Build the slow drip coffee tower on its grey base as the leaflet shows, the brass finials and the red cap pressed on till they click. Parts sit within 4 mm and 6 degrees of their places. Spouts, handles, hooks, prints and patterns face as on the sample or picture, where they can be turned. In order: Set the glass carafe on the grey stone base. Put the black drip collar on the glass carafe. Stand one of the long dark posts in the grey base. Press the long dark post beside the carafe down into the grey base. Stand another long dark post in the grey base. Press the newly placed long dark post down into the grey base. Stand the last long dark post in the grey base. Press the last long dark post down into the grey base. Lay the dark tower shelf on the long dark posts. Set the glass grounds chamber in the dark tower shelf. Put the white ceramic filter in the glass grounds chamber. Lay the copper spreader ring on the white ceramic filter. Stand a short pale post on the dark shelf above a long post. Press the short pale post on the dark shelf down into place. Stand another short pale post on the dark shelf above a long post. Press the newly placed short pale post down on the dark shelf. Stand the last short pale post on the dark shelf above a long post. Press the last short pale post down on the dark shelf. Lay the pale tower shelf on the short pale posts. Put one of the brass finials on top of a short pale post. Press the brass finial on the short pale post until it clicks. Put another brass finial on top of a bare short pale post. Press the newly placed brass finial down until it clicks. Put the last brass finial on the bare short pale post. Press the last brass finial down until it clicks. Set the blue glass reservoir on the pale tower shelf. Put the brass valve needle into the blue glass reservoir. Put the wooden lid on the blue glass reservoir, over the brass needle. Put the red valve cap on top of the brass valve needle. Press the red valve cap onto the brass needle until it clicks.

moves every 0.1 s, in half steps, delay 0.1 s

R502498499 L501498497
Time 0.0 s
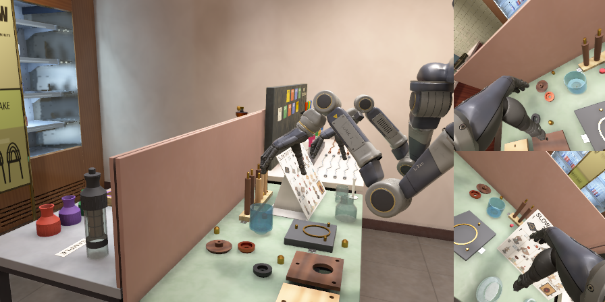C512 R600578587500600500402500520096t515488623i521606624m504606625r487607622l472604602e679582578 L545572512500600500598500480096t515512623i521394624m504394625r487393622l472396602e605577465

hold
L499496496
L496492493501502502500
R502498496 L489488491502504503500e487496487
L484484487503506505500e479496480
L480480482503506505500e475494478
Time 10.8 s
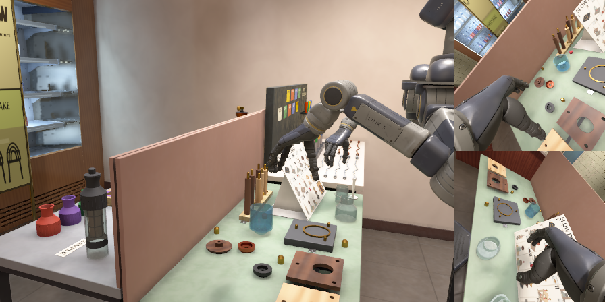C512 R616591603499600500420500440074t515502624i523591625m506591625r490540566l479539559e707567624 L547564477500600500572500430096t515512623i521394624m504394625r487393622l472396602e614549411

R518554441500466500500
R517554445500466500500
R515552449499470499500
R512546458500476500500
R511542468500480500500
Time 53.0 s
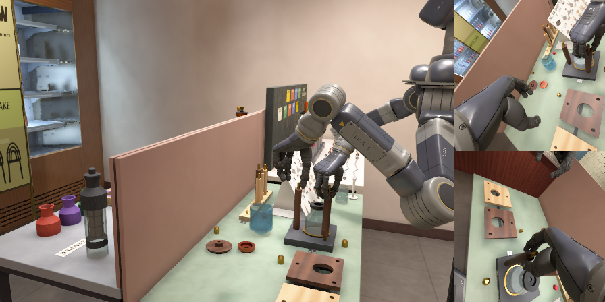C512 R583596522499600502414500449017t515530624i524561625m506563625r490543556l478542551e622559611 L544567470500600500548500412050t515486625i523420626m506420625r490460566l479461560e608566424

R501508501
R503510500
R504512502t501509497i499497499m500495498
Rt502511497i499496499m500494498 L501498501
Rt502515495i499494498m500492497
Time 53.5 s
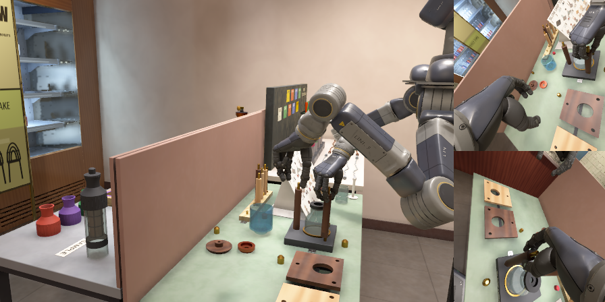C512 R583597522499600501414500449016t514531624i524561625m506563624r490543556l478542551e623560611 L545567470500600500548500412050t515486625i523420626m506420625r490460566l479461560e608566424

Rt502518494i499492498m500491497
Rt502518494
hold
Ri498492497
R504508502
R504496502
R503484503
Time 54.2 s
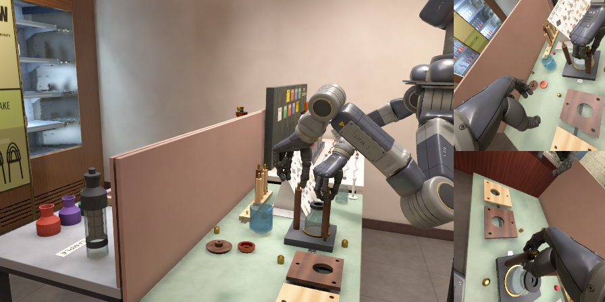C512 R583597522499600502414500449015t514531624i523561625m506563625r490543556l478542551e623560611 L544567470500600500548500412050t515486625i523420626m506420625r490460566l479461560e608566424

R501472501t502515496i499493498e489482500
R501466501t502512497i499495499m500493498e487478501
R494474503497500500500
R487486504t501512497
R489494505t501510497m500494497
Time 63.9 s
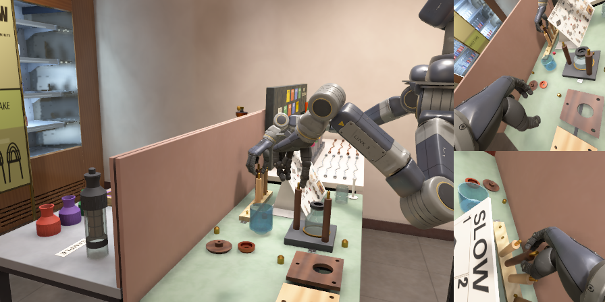C512 R535602617500600500409500458018t516533622i523566624m506565624r490540564l478539558e635553628 L544567470500600500548500412050t515486625i523420626m506420625r490460566l479461560e608566424

Rt499490502i501504501m500505501
Rt499495501m500502500
Rt500499500
hold
hold
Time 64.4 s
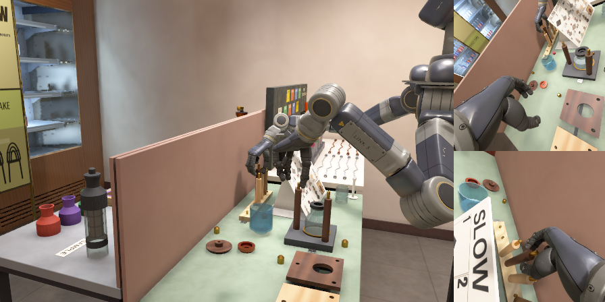C512 R535602617500600500409500458032t515523625i524570626m506570625r490540566l478539559e635553628 L544567470500600500548500412050t515486625i523420626m506420625r490460566l479461560e608566424

hold
Rt500504500i500495500m500497500
Rt500506500i500494500m500495500
Ri500494500m500495500
Rt500505500i500495500m500495500
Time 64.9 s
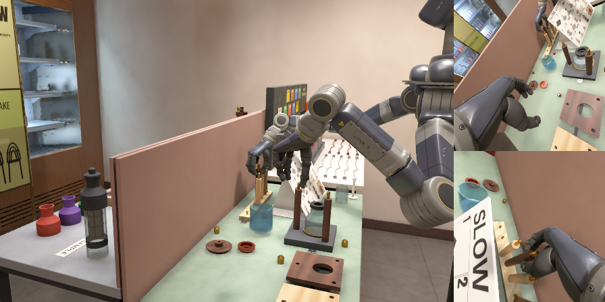C512 R535602617500600500409500458021t515529625i524564626m506566625r490540566l478539559e635553628 L544567470500600500548500412050t515486625i523420626m506420625r490460566l479461560e608566424

Rt500502499i500497499m500499499
Rt501509497i499495498m500496498r500500499l501500499
Rt501516495i498492497m500493497r500500497l501500497
Rt502519494i498491497m500492497
Rr500500497
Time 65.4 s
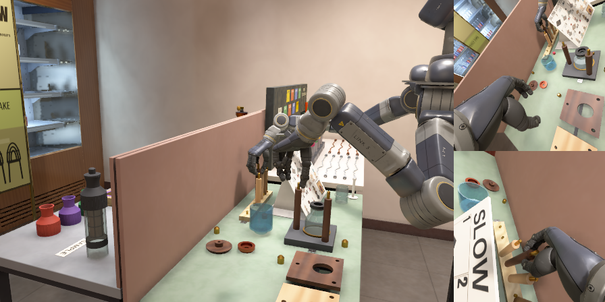C512 R535602617500600500409500458016t515532624i524562625m506563624r490540563l479539557e635553628 L544567470500600500548500412050t515486625i523420626m506420625r490460566l479461560e608566424

Ri499490497m499492497r500500497l501500498
Rl501500498
Rr500500497l500500498
R501492499m500492497r500500497l500500498e499494499 L503494500e499492499
R501484499e499486499 L503484500e499482499
R503472500i498491497r499501498l500501498e499474499 L503474500e500472500
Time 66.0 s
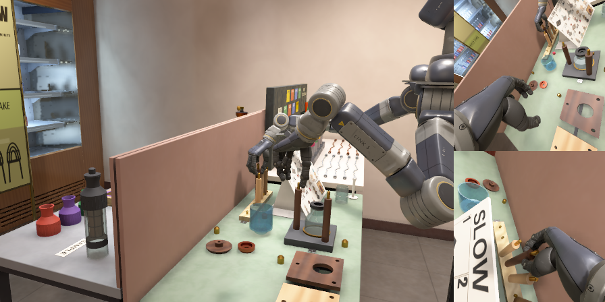C512 R535601617500600500409500458015t515532624i524561625m506563624r491540559l479539554e635552628 L544566470500600500548500412050t515486625i523420626m506420625r490460566l479461560e608564424

R503462500e499464499 L503464500e499464501
R503454500e499460499 L503456500e496458501
R503448500m500493497r500501499l500501499e499456501 L503448500e492454500
R503452500e499458501 L503452500e493456498
R503462500e499464499 L503462500e497462500
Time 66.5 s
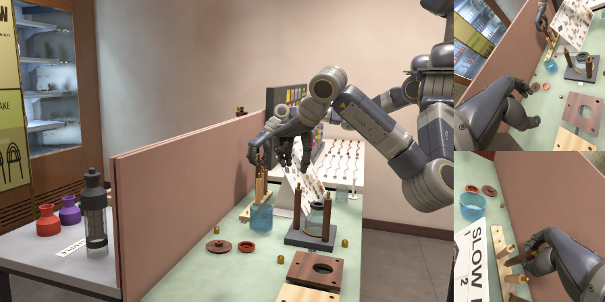C512 R535589617500600500409500458016t515532624i524561625m506563624r490541557l478541552e635541629 L544554470500600500548500412050t515486625i523420626m506420625r490460566l479461560e607552423

R503468500r500501499l500501499e497466497 L503466500e499464501
R503464500e497464497 L503462500e499462501
R503462500e499462499 L503462500e499462501
R503462500e499462499 L503464500e499462501
R503460500e499462499 L503462500e496462501
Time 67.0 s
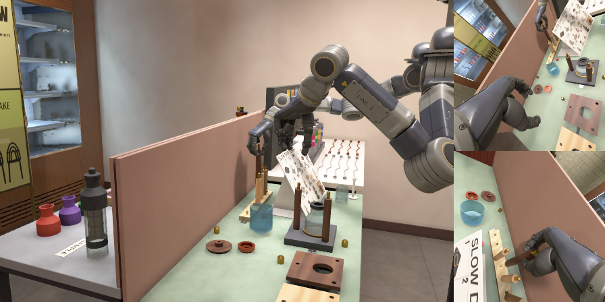C512 R535580617500600500409500458016t515532624i524561625m506563624r490542556l478542551e635531629 L544544470500600500548500412050t515486625i523420626m506420625r490460566l479461560e607542423

R503460500e499462499 L503460500e496462501
R503462500e497462497 L501462501e497462503
R503460500e497460497 L501462501e499460501
R503460500e497460497 L503460500e499458501
R503456500e499458499 L504456499e497458500
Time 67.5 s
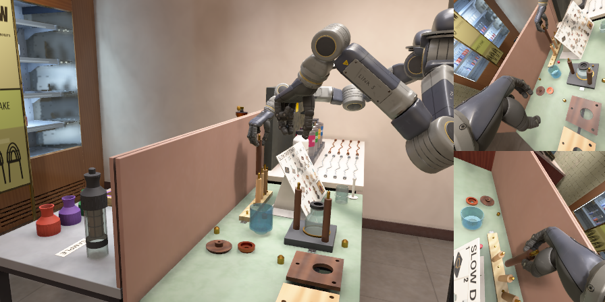C512 R535569617500600500409500458016t515532624i524561625m506563624r490542556l478542551e635520629 L544534470500600500548500412050t515486625i523420626m506420625r490460566l479461560e607531423

R503458500e497460500 L503458500e497460500
R503462500e499462499 L503462500e497462500
R503464500e497462497 L503464500e499462501
R503460500e497460497 L503460500e499460501
R503460500e497460497 L503460500e497460503
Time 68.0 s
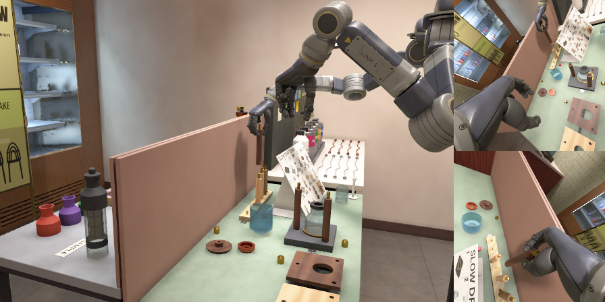C512 R535558617500600500409500458016t515532624i524561625m506563624r490542556l478542551e635509629 L544523470500600500548500412050t515486625i523420626m506420625r490460566l479461560e607520423

R503466500e497462497 L504466502e500464503
R503476500e499468496 L504476502e503470503
R503486500e497482497 L503486500e501482501
Le499494501
hold
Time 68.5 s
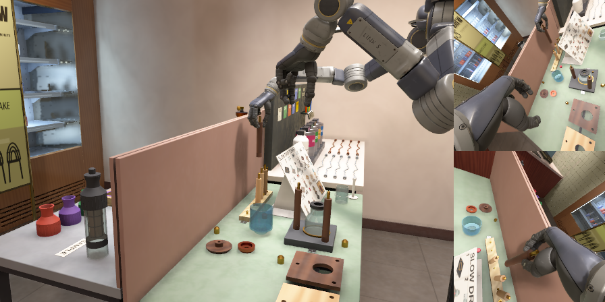C512 R535552617500600500409500458016t515532624i524561625m506563624r490542556l478542551e635503628 L544516470500600500548500412050t515486625i523420626m506420625r490460566l479461560e608514424

hold
R503496500
hold
R507490496
R512480489
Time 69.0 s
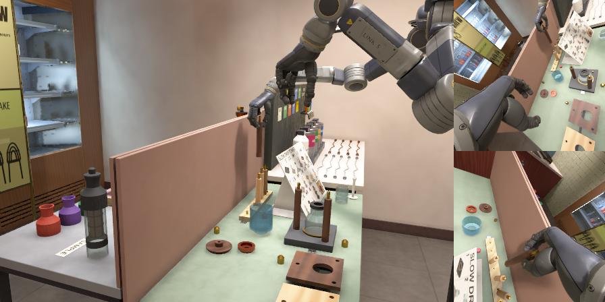C512 R535551616500600500409500458016t515532624i524561625m506563624r490542556l478542551e635503629 L544516470500600500548500412050t515486625i523420626m506420625r490460566l479461560e608514424

R520466481
R530450471500502500500
R542442457500504500500
R552438442
R561454431500502500500e531500518
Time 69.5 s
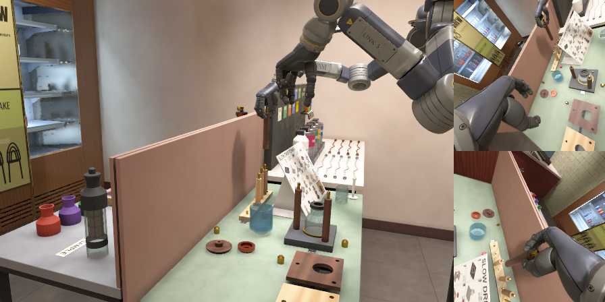C512 R544538606500600500409500459016t515532624i524561625m506563624r490542556l478542551e642502633 L544516470500600500548500412050t515486625i523420626m506420625r490460566l479461560e608514424

R568482424500504500500e534510512
R570514422e534528501
R564542428499502499500e534542489
R559562435499502499500e536550482
R557570438499502499500e537552478
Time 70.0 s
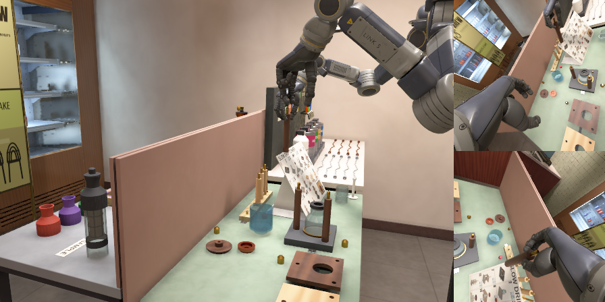C512 R562544586500600500407500462016t515532624i524561625m506563624r490542556l478542551e652511633 L544516470500600500548500412050t515486625i523420626m506420625r490460566l479461560e608514424

R555570439500502500500e537552473
R555570439500502500500e539552468
R555572439500502500500e540550464
R555572439500504500500e543548461
R557570440e543546459
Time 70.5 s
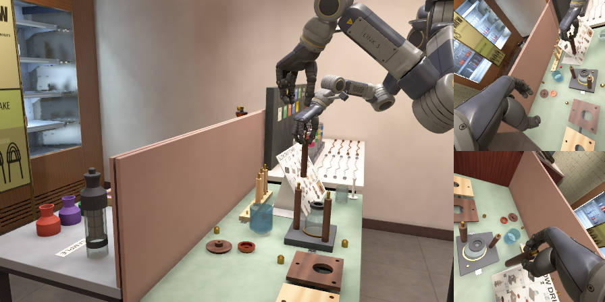C512 R578567567500600500406500465016t515532624i524561625m506563624r490542556l478542551e664526623 L544516470500600500548500412050t515486625i523420626m506420625r490460566l479461560e608514424

R557570440500502500500e545542457
R552568442500502500500e541534458
R548562446500502500500e533524465
R539558460
R527552474
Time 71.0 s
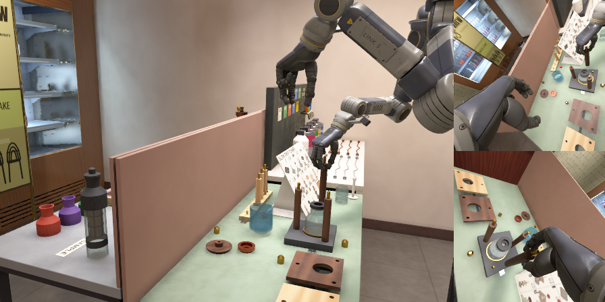C512 R590583553500600500406500467016t515532624i524561625m506563624r490542556l478542551e675534613 L544516470500600500548500412050t515486625i523420626m506420625r490460566l479461560e608514424

R516542488
R507530496
R503518500
hold
hold
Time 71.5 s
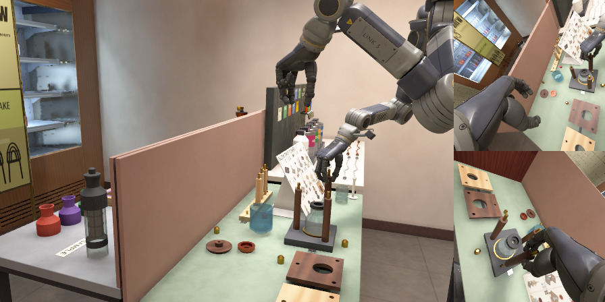C512 R592591551500600500406500466016t515532624i524561625m506563624r490542556l478542551e676535611 L544516470500600500548500412050t515486625i523420626m506420625r490460566l479461560e608514424

hold
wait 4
R510508499499502501500
R517518498
R517522498
R513522499
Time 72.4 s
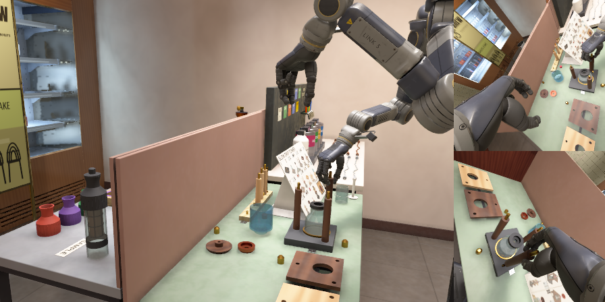C512 R593593551499600500406499467016t515532624i524561625m506563624r490542556l478542551e678535612 L544516470500600500548500412050t515486625i523420626m506420625r490460566l479461560e608514424

R508516500499500501500
R504510502
R501508501
R503508500
R503508500
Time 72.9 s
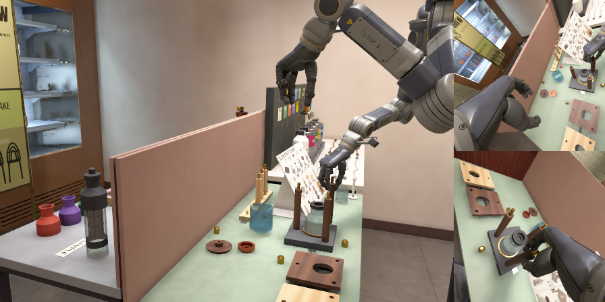C512 R594597551499600499406499467016t515532624i524561625m506563624r490542556l478542551e678535612 L544516470500600500548500412050t515486625i523420626m506420625r490460566l479461560e608514424

R503508500
hold
hold
R503504503
hold
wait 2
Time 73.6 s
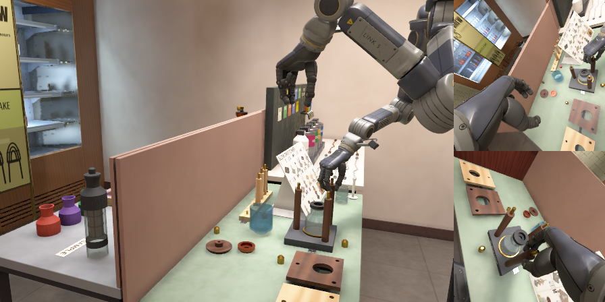C512 R594599551499600499406498467016t515532624i524561625m506563624r490542556l478542551e678535611 L544516470500600500548500412050t515486625i523420626m506420625r490460566l479461560e608514424

Rt501509498i499495499m500496499
R503498500t500501500i500499500m500499500
R503478500t500498500i500502500m500501500
R500454500t500498500i500503500m500503500
R493434498t500497500i500504500m500504500
R483432497t500493500i500509500m500508500r500499502l500499501
R469458491501500499500t500486500i500515500m500514500r500497503l500500503e479518470
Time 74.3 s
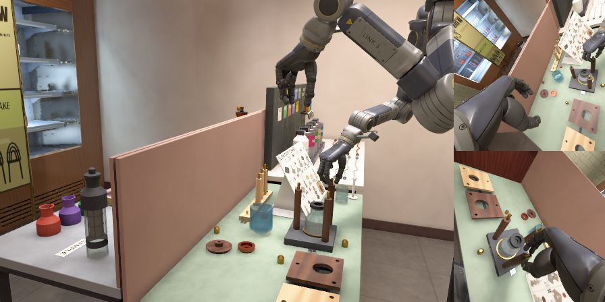C512 R592586550499600499406499467026t515527624i524567625m506568625r490542556l478542551e676535612 L544516470500600500548500412050t515486625i523420626m506420625r490460566l479461560e608514424

R462488486t500487500m500511500r500499506l500499503e477524456
R475504491501500499500l501498506e484516469
R490506498r500500504e493506487
R499506501l500500503
R501506501r500500502l500500502
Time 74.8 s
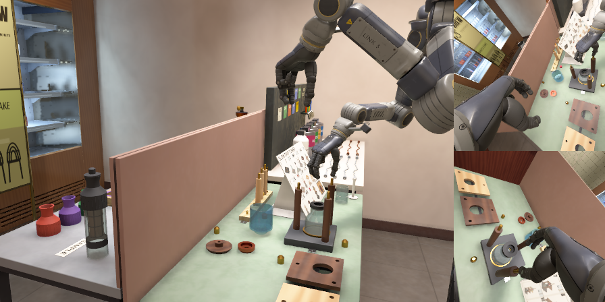C512 R586586548500600500406500467050t515514624i524579625m506579625r490540563l479539557e673538605 L544516470500600500548500412050t515486625i523420626m506420625r490460566l479461560e608514424

R504508502r500500502
R503510500r500500502
R501516501r500500502
R503524500
R504530502
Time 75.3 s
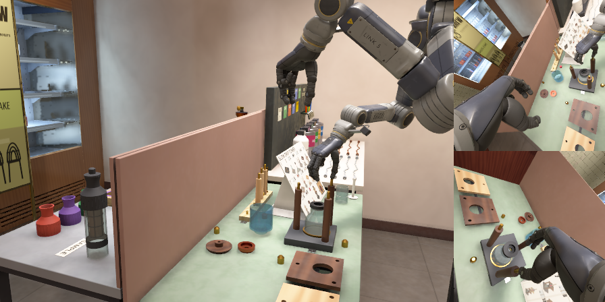C512 R586588548500600500406500467050t515514624i524580625m506579625r490540566l478539559e673538605 L544516470500600500548500412050t515486625i523420626m506420625r490460566l479461560e608514424

R503530503
R504526504
Rt502501501
hold
Rt503501502
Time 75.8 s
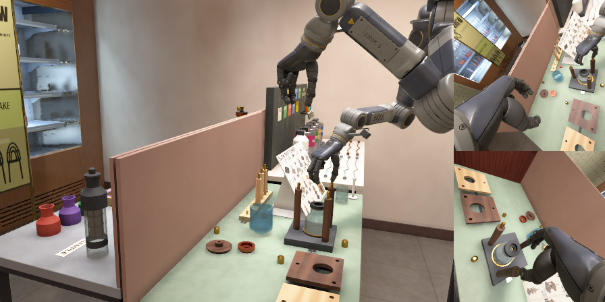C512 R586590548501600500406501467051t513513623i524580625m506579625r490540566l478539559e673538604 L545516470500600500548500412050t515486625i523420626m506420625r490460566l479461560e608514424

R501520504
R501508504t504502502
R501496504
R501486504
R501480501
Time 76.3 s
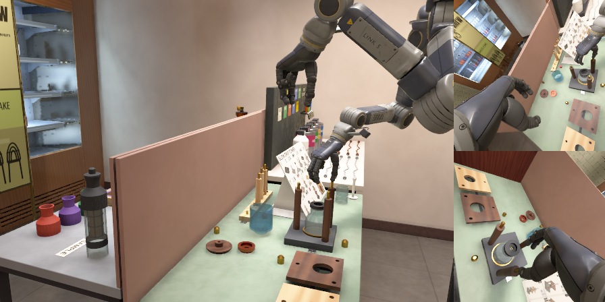C512 R586589548501600500406501467050t516514625i524580625m506579625r490540566l478539559e673538605 L544516470500600500548500412050t515486625i523420626m506420625r490460566l479461560e608514424

R503484500t499500499
Rt498499499
hold
hold
hold
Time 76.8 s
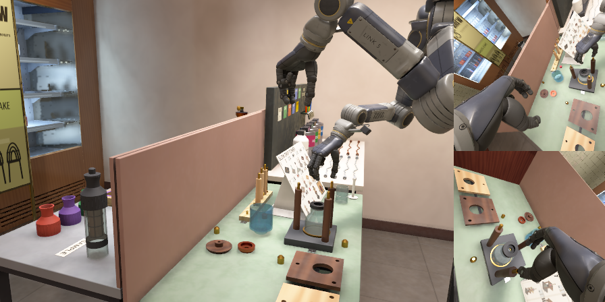C512 R586586548500600500406500467050t515514625i524580625m506579625r490540566l478539559e673538605 L544516470500600500548500412050t515486625i523420626m506420625r490460566l479461560e608514424

hold
R504494502 L504494502
R504482502e501482499 L504480502e499482501
R503466500e500464497 L504466502e499466501
R503460500e499458499 L504460502e501458501
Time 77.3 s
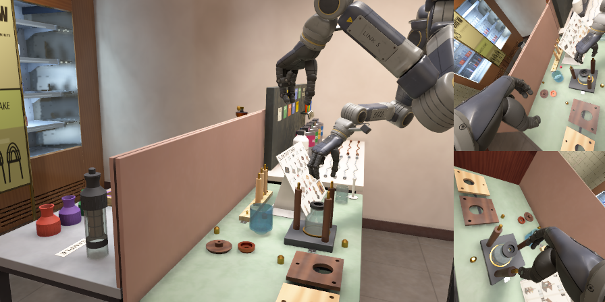C512 R586582548500600500406500467051t515514625i524580625m506579625r490540566l478539559e673534605 L544512470500600500548500412050t515486625i523420626m506420625r490460566l479461560e608510424

R503466500e500462500 L504464502e500464500
R503478500e500476500 L501476501e499476501
L501492501
hold
hold
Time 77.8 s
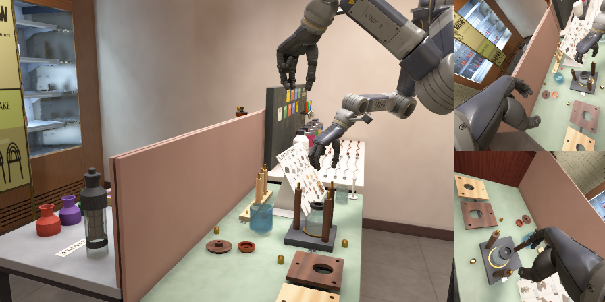C512 R586577548500600500406500467051t515514625i524580625m506579625r490540566l478539559e673529605 L544507470500600500548500412050t515486625i523420626m506420625r490460566l479461560e608505424

hold
hold
R504482504 L504512504500498500500t500508500i500492500m500493500
R504464510 L500532508501494499500t500516500i500484500m500484500
R508448526 L497554514501490499500t500515500i500485500
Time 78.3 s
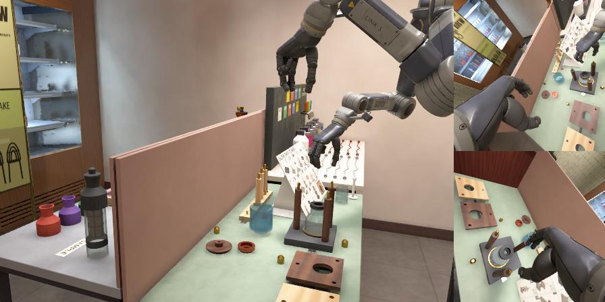C512 R586573549500600500406500467051t515514625i524580625m506579625r490540566l478539559e673528606 L544511471501600501550500413065t515493625i524413626m506413625r490460566l479461560e609508425

R512436544 L495574518501488499500
R517432564 L495588521501486499500
R522432578 L497596523501484499500e543550539
R524432583 L495600524501482499500e544546543
R524432583 L494600522503482500500e541544549
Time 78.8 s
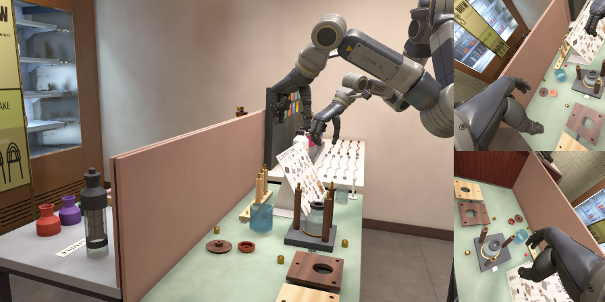C512 R591555567500600500405500467051t515514625i524580625m506579625r490540566l478539559e678520620 L542536476503600503562501422083t515502625i524404626m506404625r490460566l479461560e620521436

R522434581 L494600522503484500500e538540549
R521434580 L494600520503484497500
R521432580 L492598521503484497500
R519434581 L492600521501482499500
R521434580 L495600521501482499500
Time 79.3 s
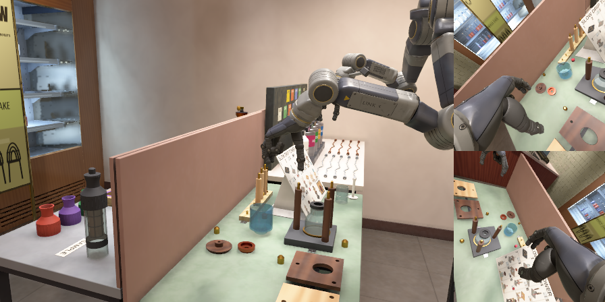C512 R596536590500600500406500467051t515514625i524580625m506579625r490540566l478539559e687507632 L539565483504600506574501433083t515502625i524404626m506404625r490460566l479461560e629530450

R522432581 L500600520503484500500
R522432581 L505600514503484500500e522512537
R521434580 L511600509501482499500
R520436575 L520600503501482499500
R518438571 L528600498504482499500
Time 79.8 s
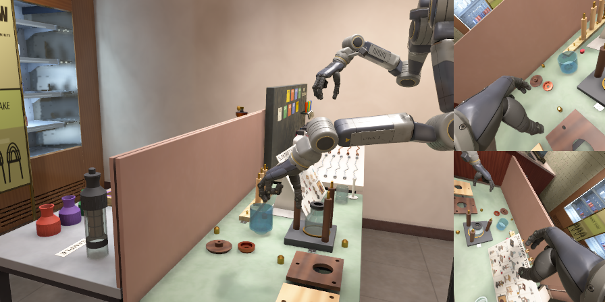C512 R601517612500600500406500467051t515514625i524580625m506579625r490540566l478539559e695496638 L541593487505599509584501446083t515502625i524404626m506404625r490460566l479461560e635534462

R517448561e514466514 L537596492504482499500
R514458550e510468513 L543592490501482499500
R511470534 L546588487501484499500
R507480519 L544582485501486499500
R504490507 L537570487501488499500
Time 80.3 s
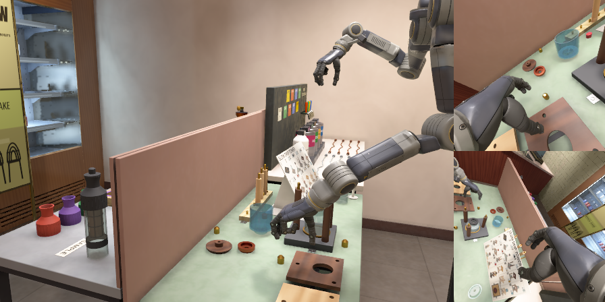C512 R605507625500600500406500467051t515514625i524580625m506579625r490540566l478539559e698489640 L552619484505599513592501460083t515502625i524404626m506404625r490460566l479461560e641535473

L527556491501492499500
R500500497 L514540495501496499500
L506526494500498500500
L502512496
L501502499
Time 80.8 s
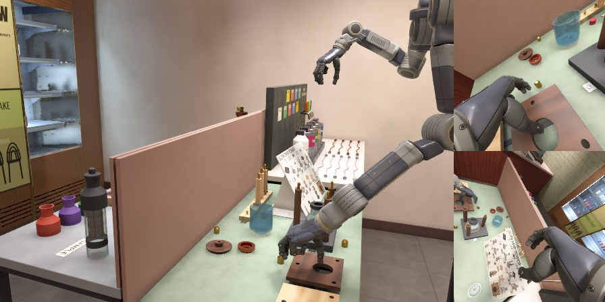C512 R604507625500600500405500467051t515514625i524580625m506579625r490540566l478539559e698489640 L556629483505599514593500464083t515502625i524404626m506404625r490460566l479461560e640535470

hold
hold
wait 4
L501500499
L500500497
hold
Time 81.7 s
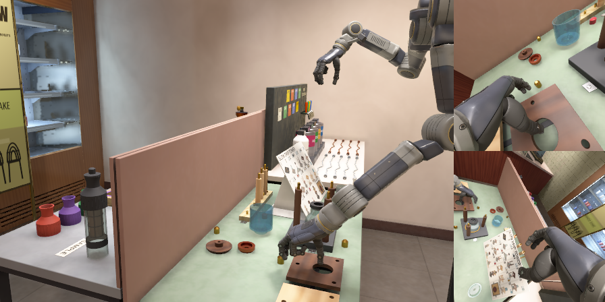C512 R604507625500600500405500467051t515514625i524580625m506579625r490540566l478539559e698489640 L556629483505599514593500464083t515502625i524404626m506404625r490460566l479461560e640535470

hold
hold
L500514497t500496500i500504500m500505500
L500526497
R502498496 L500528497m500505500
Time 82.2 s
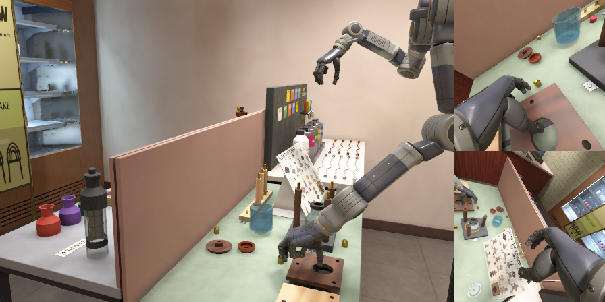C512 R605507625500600500405500467051t515514625i524580625m506579625r490540566l478539559e698489640 L556632483505599514593500464077t516499625i523407626m506408625r490460566l479461560e637535466

L500522497t499497500i500503500m500505500
L500512497t499497500i500504500
hold
Lt500497500i500503500
Lt501494500i500502500m500504500r500500499l500500499
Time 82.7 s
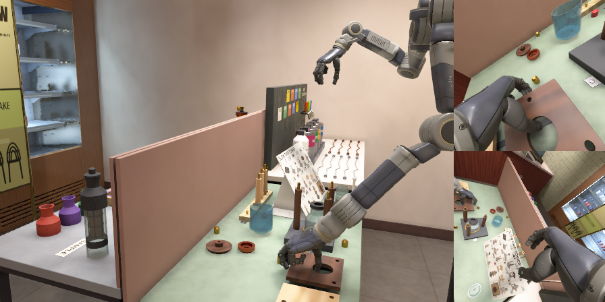C512 R604507625500600500405500467051t515514625i524580625m506579625r490540566l478539559e698489640 L556636483505599514593500464068t515496625i523412626m506412625r490460566l479461560e634534464

Lt500498500i500503500r500499500l501500500
Lt500492500i500509500m501505500r500499500
Lt500497500i500504500m501505500r500500501
Li500504500m500505500
Lt500495500i500503500m500503500
Lt501481498i499509499m500508498r500500497l500500498
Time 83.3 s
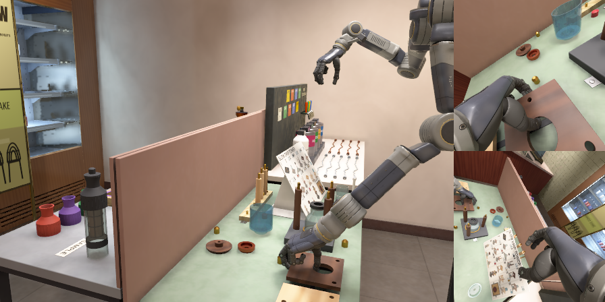C512 R604507625500600500405500467051t515514625i524580625m506579625r490540566l478539559e698489640 L556636483505599514593500464057t515491625i523418626m506419625r490460566l479461560e634534464

Lt502469494i499514498m500513497l500500497
Lt502467493i499515497m499515496r500500497
L501498499t502466492i499518497m499518496r500500497l501500497
L501488499t502469493m499517496r500500497
L501476499t502472495i499516498m500515497r500500497l501499498
